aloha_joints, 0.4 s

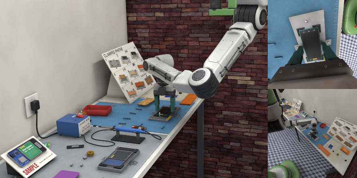R joints -68 53 95 109 -53 -98 -128, 704 20 853, 0 0 -100, -100 4 0, 66. Torso joints 481. Base. Camera 195 1702 1448, 35 -90 -27, -93 -36 -4
[-1.188, 0.917, 1.652, 1.905, -0.925, -1.710, -2.232, 0.70, 0.481, 0.000, 0.000, 0.000]

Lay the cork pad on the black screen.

[-1.170, 0.933, 1.632, 1.915, -0.947, -1.726, -2.249, 0.77, 0.483, 0.000, 0.000, 0.000]
